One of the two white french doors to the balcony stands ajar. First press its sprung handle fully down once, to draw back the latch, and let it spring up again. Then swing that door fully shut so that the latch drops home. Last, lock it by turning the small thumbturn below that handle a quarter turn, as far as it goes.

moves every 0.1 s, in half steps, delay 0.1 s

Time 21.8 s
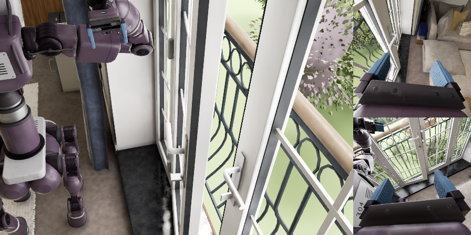C541 R317649452597523500498511401094e220707442 L448638495526546415404506474094e465684582

hold
R504508499504496497500e431450511 L502508498e504512487
R505534485504500501500e405446512 L503526493502500502500e508538466
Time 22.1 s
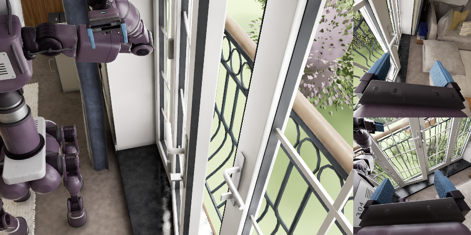C541 R317649452597523501498511401094e220707442 L448638495526546415404506474094e465684582

R503570465509502504500e443502503 L500544490e511562449
R510594455515502505500e490564492 L504554489502500500500e511574443
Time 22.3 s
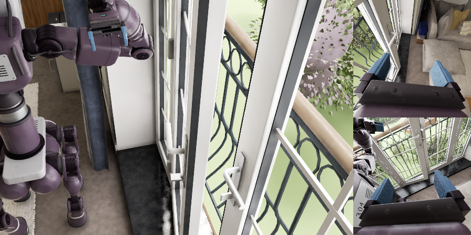C541 R317654450597524501498513401094e209700444 L448641495526547415404506474094e466687579

R514598455517500505500e503580485 L503550495e510572445
R510580468513500504500e506568480 L497532507e513558449
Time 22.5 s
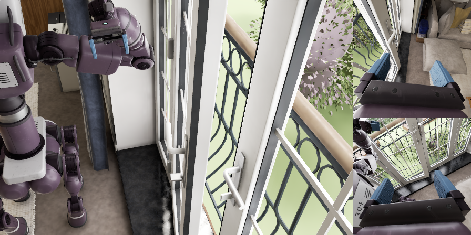C541 R319665445597526502497520402094e208707443 L449648493526548416404507474094e467695573

R505550483507500503500e504542487 L494514513498500500500e508538460
Re501516496 L498502511498500500500e504518477
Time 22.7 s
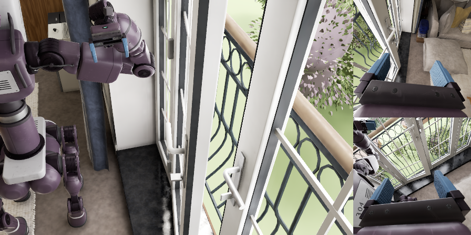C541 R319673442596527504497524403094e208715441 L448651494526547416404507474094e468702567

hold
hold
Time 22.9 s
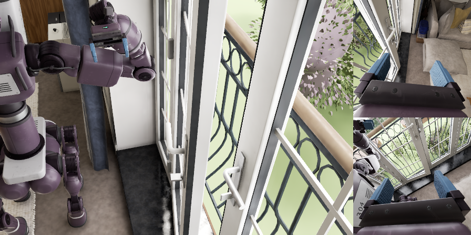C541 R320673441596527504497524403094e208716440 L448650495526546415404506474094e468704564

L501504496500500500500
hold
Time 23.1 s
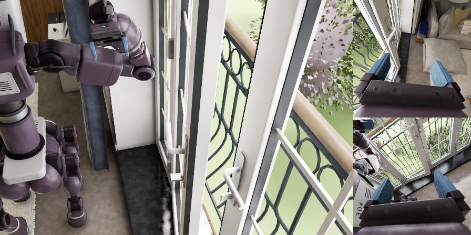C541 R319673442596527504497524403094e208716441 L448650495526546415404506474094e468704564

L503498493495500495470
L509494484489502488500
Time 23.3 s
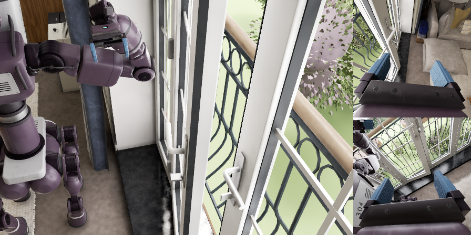C541 R320674441596527504497524403094e208717441 L448650495526545415404507474094e468704564

L519494464479506478500
L528490446467508468500
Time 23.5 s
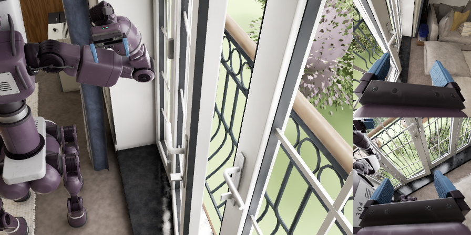C541 R319673442596527504497524403094e208716441 L450650492527540412404511475094e468706564

L533486437458510463500
L531486431452514462500
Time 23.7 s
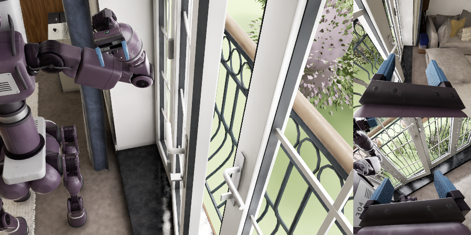C541 R319674441596527504497524403094e208717441 L452649488528529408404517476073e467712562

L531488429448516463500
L529490429445518468500
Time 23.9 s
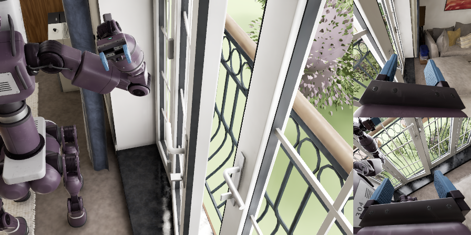C541 R319673442596527504497524403094e208716441 L456647479524504403407528478064e464721558

L526490432444522474500
L520492433442524483500
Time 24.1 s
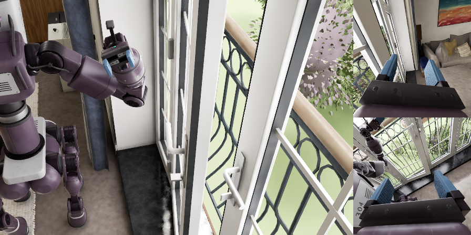C541 R320674441596527504497524403094e208716441 L458646471517482403408533478064e459731552

L516496438442526493500
L512502447445530500500
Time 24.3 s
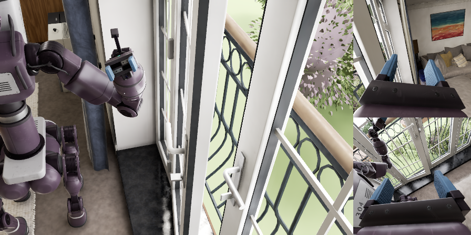C541 R320673442596527504497524403094e208716441 L460645464507462408408534480064e453740544

L510506455449530508500
L507510462451532520500
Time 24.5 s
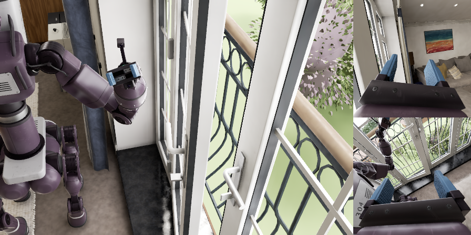C541 R319674441596527504497524403094e208716441 L461645459497445417406529484064e448745538

L504514467453534529500
L503518471458532537500
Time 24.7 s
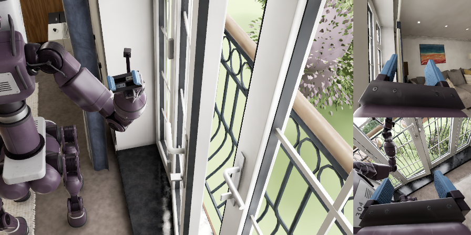C541 R319673442596527503497524403094e208716441 L462646456494434425403521489064e443750531

L500522478463530542500
L501524485468528545500
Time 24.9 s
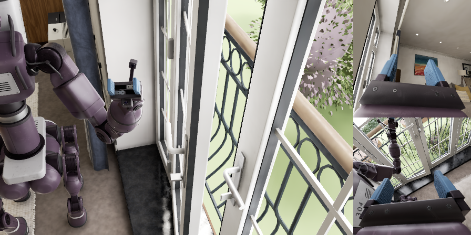C541 R320674441596527504497524403094e208717440 L462648453495423437400507499064e432755519

L502528489471526550500
L505532493476522556500
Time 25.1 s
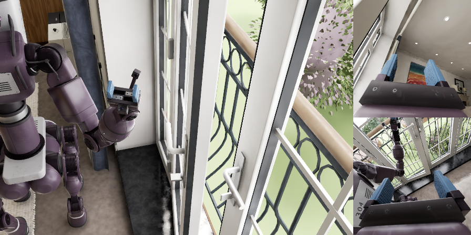C541 R319673442596527504497524403094e208716440 L462651451505414449402487512064e421759510

L506534497480518557500
L510534500484512556500
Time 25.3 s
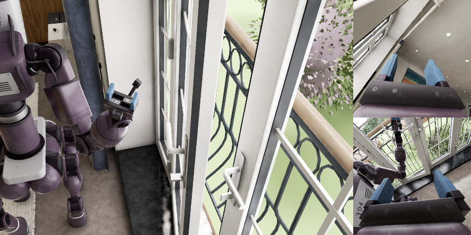C541 R319674441596527504497524403094e208717441 L463654450520413454408468522064e413761506

L513534502486506556500e517516554
L515538503491502557500e534508559
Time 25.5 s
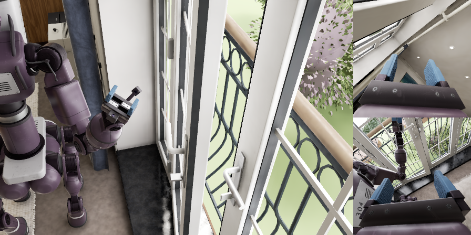C541 R319674441596527504497524403094e208717441 L464658450536417458417451527064e410763509

L518542501495498560500e526502538
L520544500500492563500
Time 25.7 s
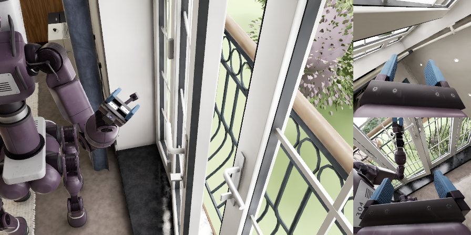C541 R319674441596527504497524403094e208717440 L465662450552425460430435529064e413764515

L524546499504488564500
L526548499506484562500
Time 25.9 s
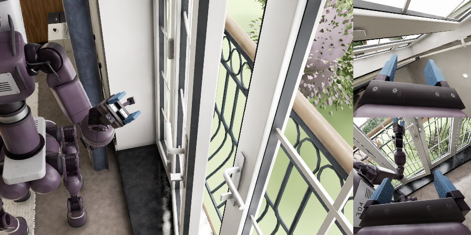C541 R319673442596527504497524403094e208717440 L467665451565435461441424527064e415764516

L529546501508478562500
L529546501511474559500
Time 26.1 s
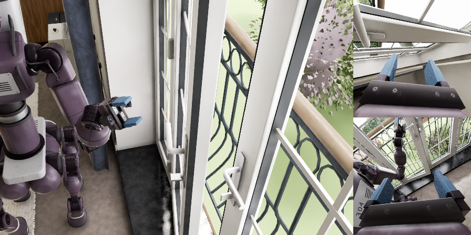C541 R320674442596527504497524403094e208717440 L471672450583458465463410521064e413764512

L529544503513474559500
L531544502513470557500
